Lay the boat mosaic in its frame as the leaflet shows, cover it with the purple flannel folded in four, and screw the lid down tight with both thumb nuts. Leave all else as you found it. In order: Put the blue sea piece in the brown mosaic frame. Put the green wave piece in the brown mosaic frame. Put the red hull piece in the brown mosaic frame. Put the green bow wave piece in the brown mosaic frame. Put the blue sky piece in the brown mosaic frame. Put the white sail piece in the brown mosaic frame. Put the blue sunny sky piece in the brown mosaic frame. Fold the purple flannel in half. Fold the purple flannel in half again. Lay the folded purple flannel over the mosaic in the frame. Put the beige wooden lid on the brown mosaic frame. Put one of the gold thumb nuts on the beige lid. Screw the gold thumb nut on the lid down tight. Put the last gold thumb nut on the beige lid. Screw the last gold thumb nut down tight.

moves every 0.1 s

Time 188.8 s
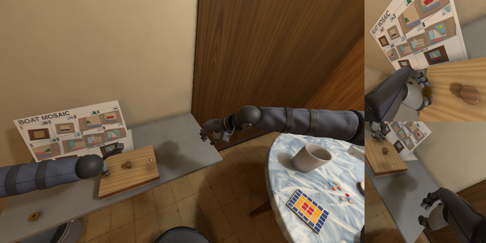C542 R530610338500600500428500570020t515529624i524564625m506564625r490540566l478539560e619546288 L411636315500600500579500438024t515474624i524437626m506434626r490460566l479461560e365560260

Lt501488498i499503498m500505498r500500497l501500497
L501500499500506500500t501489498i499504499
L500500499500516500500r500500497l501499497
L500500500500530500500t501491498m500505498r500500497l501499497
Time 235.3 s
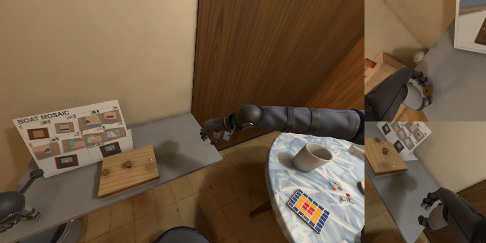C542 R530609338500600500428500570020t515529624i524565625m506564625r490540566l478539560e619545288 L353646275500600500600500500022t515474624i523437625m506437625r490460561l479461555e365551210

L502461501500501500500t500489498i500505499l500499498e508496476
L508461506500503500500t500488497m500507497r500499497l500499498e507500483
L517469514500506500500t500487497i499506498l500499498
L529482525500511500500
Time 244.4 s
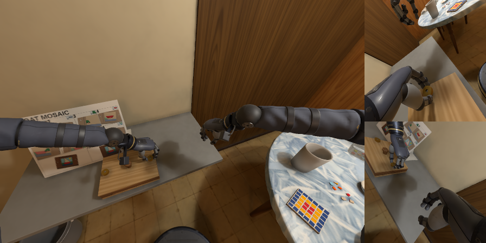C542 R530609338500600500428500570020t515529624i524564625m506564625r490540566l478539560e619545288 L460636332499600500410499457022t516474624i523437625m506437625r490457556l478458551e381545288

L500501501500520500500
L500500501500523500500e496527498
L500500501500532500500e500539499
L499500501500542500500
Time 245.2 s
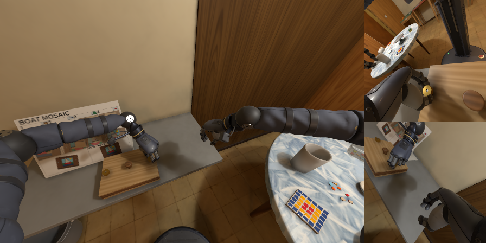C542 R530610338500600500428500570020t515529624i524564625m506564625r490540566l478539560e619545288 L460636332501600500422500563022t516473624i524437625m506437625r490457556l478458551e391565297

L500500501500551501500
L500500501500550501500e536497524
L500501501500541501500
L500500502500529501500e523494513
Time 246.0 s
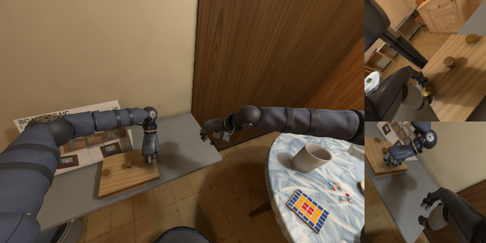C542 R530610338500600500428500570020t515529624i524564625m506564625r490540566l478539560e619545288 L460636332501600500496500600022t516473624i524436626m506436625r490457556l478458551e408563309

L500500500500500500500t496489497i499507498
hold
hold
hold
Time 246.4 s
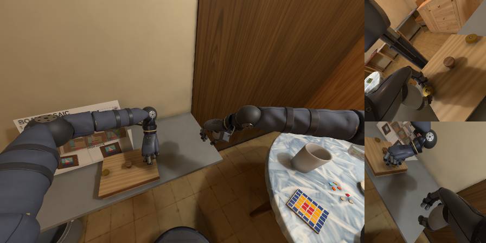C542 R530610338500600500428500570020t515529624i524564625m506564625r490540566l478539560e619545288 L460636331501600500496501600022t514473624i524437625m506436625r490457556l478458551e408563308

Lt499492498i500504499m500505499
Lt500498500i500501500m500501500
Lt500501500i500499500m500499500
Lt500502500i499497500m500498500
Lt500503500i499496500m500496500
Lt500505500i500493500m500494500r500501501l500500501
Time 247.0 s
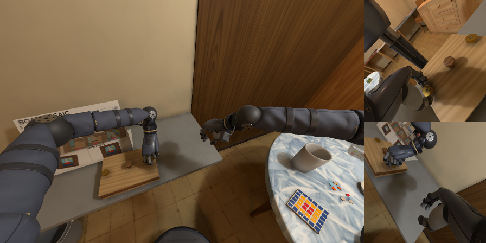C542 R530610338500600500428500570020t515529624i524564625m506564625r490540566l478539560e619545288 L460636332501600500496500600026t515475624i524434626m507434626r490457556l478458551e408563308

Lt500503500r500502504
Lt500501500r500501503l501502505
Li500499500r500502506l500501503
L500500500t500499500r500501504l501502505
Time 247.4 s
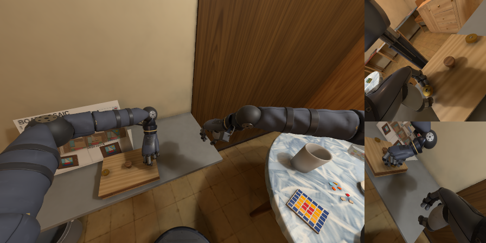C542 R530610338500600500428500570020t515529624i524564625m506564625r490540566l478539560e619545288 L460636332501600500496500600035t515478624i524428626m507429626r490459560l478460555e408563308

L500500500500497500500r500500504l501501504
L500500501500488501500r500500503l501501504
L500500501500477501500
L500500500500463500500r500500502e476499487
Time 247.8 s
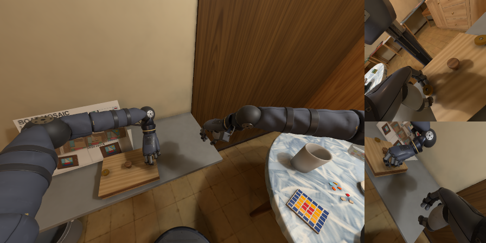C542 R530610338500600500428500570020t515529624i524564625m506564625r490540566l478539560e619545288 L460636332500600500478500598034t515478624i524428626m507429626r490459565l479461559e405564307

L500500500500453500500r500500501
L499500500500450500500
L499500499501450500500e463497472
L500500500501449500500
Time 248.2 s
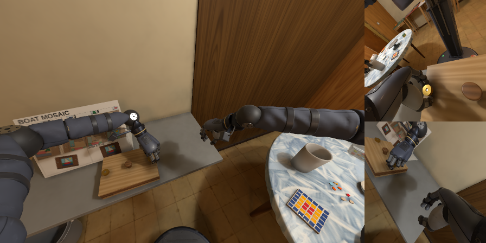C542 R530610338500600500428500570020t515529624i524565625m506564625r490540566l478539560e619545288 L460636332499600500418499558034t515478624i524428626m507429626r490459566l479461559e390562297

L500499500501450499500
L500500499500454499500e475491474
L500500500500458499500e484482483
L500500501501463500500
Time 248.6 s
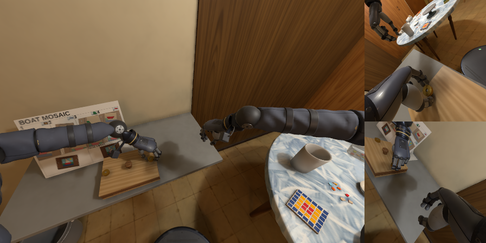C542 R530611338500600500428500570020t515529624i524564625m506564625r490540566l478539560e619545288 L460637332499600500400499491034t515478624i524428626m507429626r490459566l479461559e380559287

L500500500501469500500
L501499499500473499500
Re500501500 L501499498500474499500e493506491
L500500499500472500500e492524487
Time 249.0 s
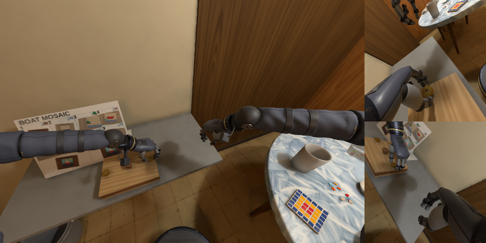C542 R530611338500600500428500570020t515529624i524564625m506564625r490540566l478539560e619545288 L460637332500600500414500449034t515478624i524428626m507429626r490459566l479461559e377555283

L499500500500468500500e492533485
L500499501500466500500e497535489
L500500501500461501500e504536496
L500500501500454501500
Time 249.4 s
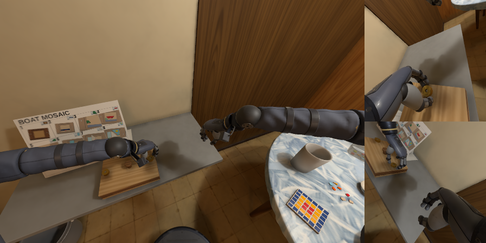C542 R530610338500600500428500570020t515529624i524564625m506564625r490540566l478539560e619545288 L460636332500600499444499417034t515478624i524428626m507429626r490459566l479461559e376570279

L500500501501449500500
L500500501501449501500e528524526
L500500500500459501500
L500500501500470501500
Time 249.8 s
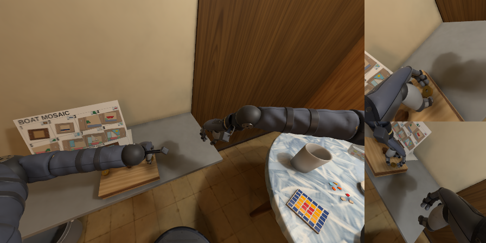C542 R530610338500600500428500570020t515529624i524565625m506564625r490540566l478539560e619545288 L460636332501600500514500401034t515478624i524428626m507429626r490459566l479461559e386580287

L500501500500483501500
L501500499500494501500
hold
hold
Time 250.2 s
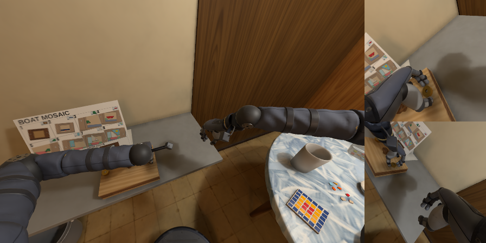C542 R530610338500600500428500570020t515529624i524564625m506564625r490540566l478539560e619545288 L460636332500600500535500406034t515478624i524428626m507429626r490459566l479461559e389583290

Lt500497500i500503500m500503500
Lt500495500i500506500m500506500
Lt500495500
Lt500498500i500506500m500506500
Lt500501500i500506500m500506500
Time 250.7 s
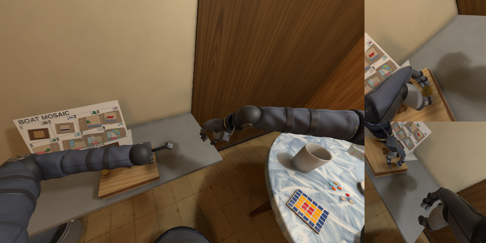C542 R530610338500600500428500570020t515529624i524564625m506564625r490540566l478539560e619545288 L460636332500600500534500406025t515475625i524434626m507434626r490459566l479461559e389583290

Li500506500m500501500
Lt500495499i500502499m500503498
Lt501488498i499502499m500504498r500500498l500500498
Lt501487497i499503498m500505498r500500497l501500497
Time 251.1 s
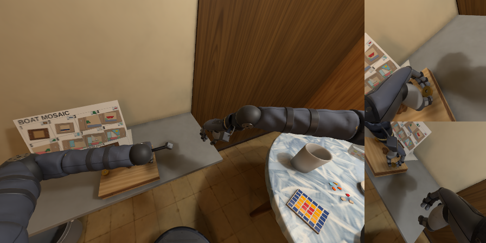C542 R530610338500600500428500570020t515529624i524564625m506564625r490540566l478539560e619545288 L460636332500600500534500406024t515475625i524436626m507436626r490459565l479461559e389583290

L500500500500508500500
L500500500500519500500t501490498r500500497l501499497
L500500500500532500500r500500497e477483483
L500500500500543500500l500500498
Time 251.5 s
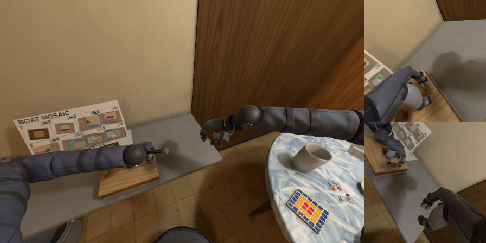C542 R530610338500600500428500570020t515529624i524564625m506564625r490540566l478539560e619545288 L460636332500600500515500401023t515474624i524436625m507435626r490459562l479461556e384579286

L500500500499549500500i499505499r500500497l500500498
L500501500499551499500t500488497m499506498l500500498e480472483
L500500500500545499500t499487497i499506499r500499497l500499498
L500500500500537499500t499486496i499506498l500499498e494479498
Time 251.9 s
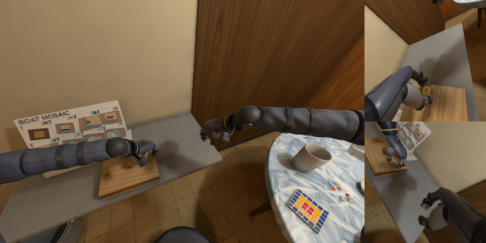C542 R530610338500600500428500570020t515529624i524564625m506564625r490540566l478539560e619545288 L460636332499600500439499421022t516473625i524436625m506436625r490459558l479460553e375568279

L499500500500533499500
L499500501500532499500r499499499l500499499
L500500501500532499500t499487497
L500500502500532500500
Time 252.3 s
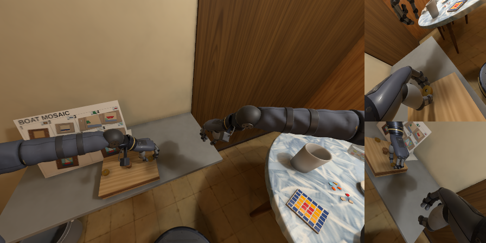C542 R530610338500600500428500570020t515529624i524564625m506564625r490540566l478539560e619545288 L460636332499600500409500459022t516473624i524436625m506436625r490458557l478459551e376563281

L500500502500535500500r500499499e509513510
L500500501500541500500
L500500501499546500500t497487496i499507498
L500500501499549500500
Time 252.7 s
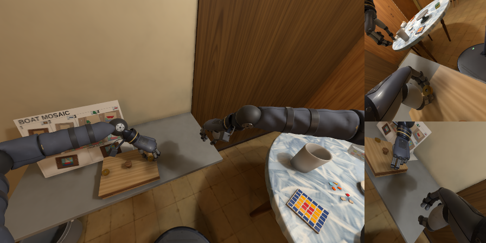C542 R530610338500600500428500570020t515529624i524564625m506564625r490540566l478539560e619545288 L460636332499600501402499518022t517472624i524435625m506436626r490457556l478459551e382568287

L501500501499551500500
L501500501499551500500t496488497i499508498
L501500501500551500500e537501530
L501500501500551500500e537494528
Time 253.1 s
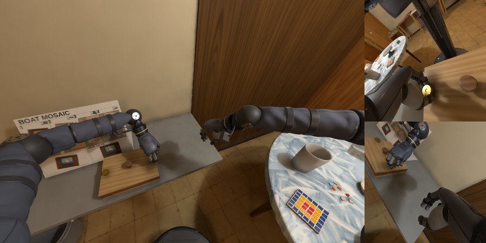C542 R530610338500600500428500570020t515529624i524565625m506564625r490540566l478539560e619545288 L460636332501600501434500575022t516472624i524435625m506436626r490457556l478459551e395570300

L501500501500547501500
L501500501500537501500e527494517
L501500501499524501500
L501500501500512501500
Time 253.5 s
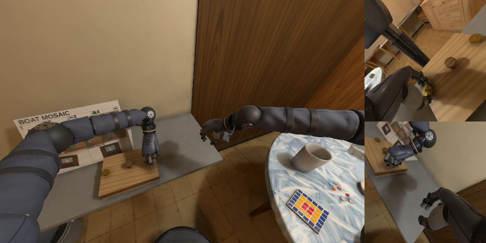C542 R530610338500600500428500570020t515529624i524564625m506564625r490540566l478539560e619545288 L460637332501600500493500600021t515472624i524435625m506435626r490457556l478459551e406568307

L502500501500504501500t497489497m501507497
hold
hold
L500500500500500500500
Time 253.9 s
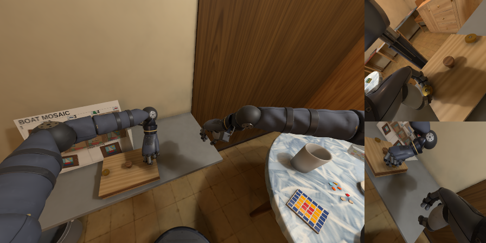C542 R530610338500600500428500570020t515529624i524564625m506564625r490540566l478539560e619545288 L460637332501600500496500600022t515472624i525435625m507435626r490457556l478459551e407568307

hold
hold
L501500501
L500500500500500500500
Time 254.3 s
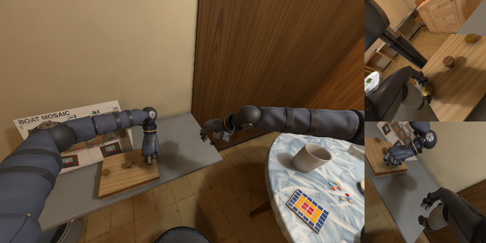C542 R530610338500600500428500570020t515529624i524564625m506564625r490540566l478539560e619545288 L460637332501600500496500600022t514472624i525435625m507434626r490457556l478459551e407568307

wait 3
Lt500491498i498506498m499507498
Lt500497499i499502499m500503499
Lt500501500i500499500m500499500
Lt500502500i501498500m501498500
Lt500503500i500497500m500497500
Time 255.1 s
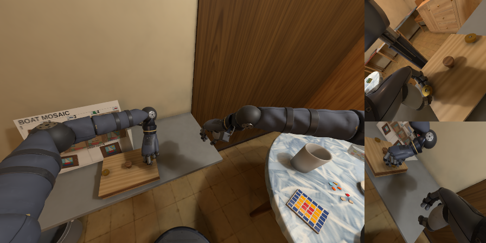C542 R530610338500600500428500570020t515529624i524564625m506564625r490540566l478539560e619545288 L459636332501600500496500600025t514474624i525434625m507433626r490457556l478459551e406568307

Lt500504500i500496500m500496500
Li499495500m500495500r500502503l500501503
Lt501502500m500497500r500502507
Li500499500l501503504
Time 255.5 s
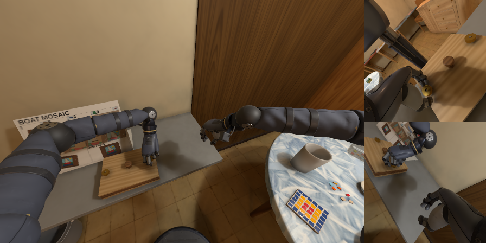C542 R530610338500600500428500570020t515529624i524565625m506564625r490540566l478539560e619545288 L459637332501600500496500600034t514477624i524429625m507428626r490459559l478460553e406568307

Lr500500503l501501505
L500500500500499500500r500500502
L501500500500491501500r500500502
L501500500500480501500i499500500m499501499l500500502
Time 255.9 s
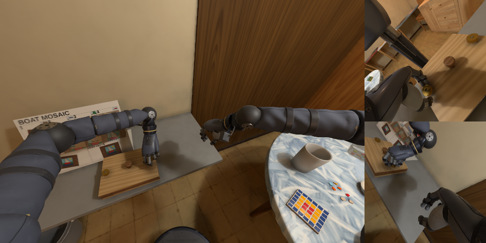C542 R530610338500600500428500570020t515529624i524565625m506564625r490540566l478539560e619545288 L460637332501600500494500600034t515477624i524429625m507428626r490459563l479461558e406568306

L501500500500467500500r500500502
L501499500500456500500e471500482
L499500500500450500500
L499500500500449500500
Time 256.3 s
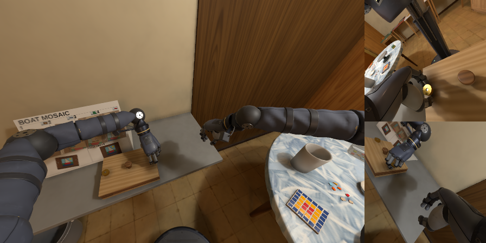C542 R530610338500600500428500570020t515529624i524564625m506564625r490540566l478539560e619545288 L460637332499600500435499576033t515477624i523429625m506429625r490459565l478461560e394569299

L500500500500449499500e465498470
L500499500501450499500
L500499500501452500500
L500500499500455500500e478488477
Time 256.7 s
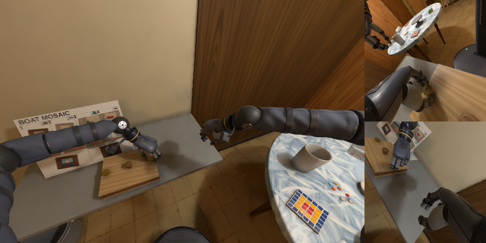C542 R530610338500600500428500570020t515529624i524564625m506564625r490540566l478539560e619545288 L460637332499600500401499511033t515477624i523429625m506429625r490459566l478461560e381568286

L500499500500459499500
L501499500501464499500
L501500499500467500500e492498489
L501500498500467500500e494514487
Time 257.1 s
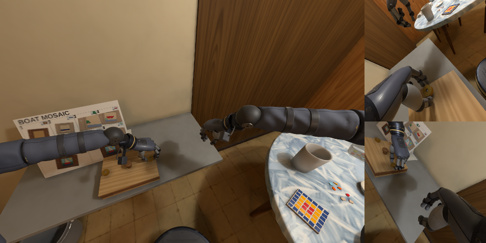C542 R530610338500600500428500570020t515529624i524564625m506564625r490540566l478539560e619545288 L460637332499600500411499455033t515477624i523429625m506429625r490459566l478461560e375564280

L501500499500466500500e496526486
L500500501500464500500e499533487
L499500501501460500500
L499500501501455500500
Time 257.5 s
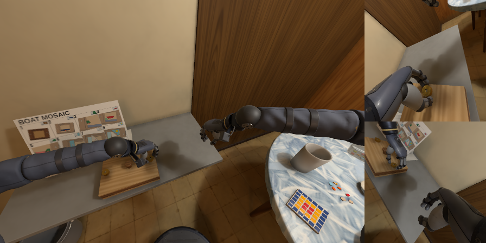C542 R530610338500600500428500570020t515529624i524564625m506564625r490540566l478539560e619545288 L460637332500600499447499415033t515477624i523429625m506429625r490459566l478461560e375576276

L500499501500452501500
L501500501500450501500
L500500501500455501500
L500500500500466501500e526516520
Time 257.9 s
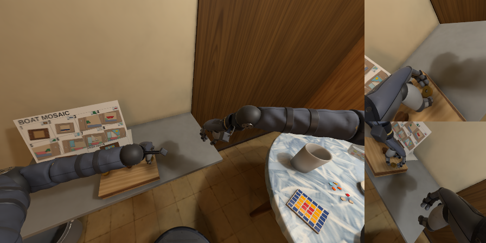C542 R530610338500600500428500570020t515529624i524564625m506564625r490540566l478539560e619545288 L460636332501600500509500400033t515477624i523429625m506429625r490459566l478461560e386588282

L500501499500479501500
L500500500500491501500
hold
L500500500
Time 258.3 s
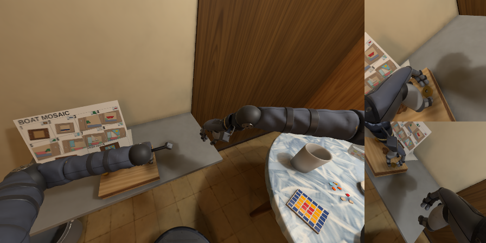C542 R530610338500600500428500570020t515529624i524564625m506564625r490540566l478539560e619545288 L460636332500600500535500406033t515478624i523429625m506429625r490459566l478461560e390590286

hold
Lt500495500i500505500m500504500
hold
Li500505500m500504500
Lt500501500i500505500m500504500
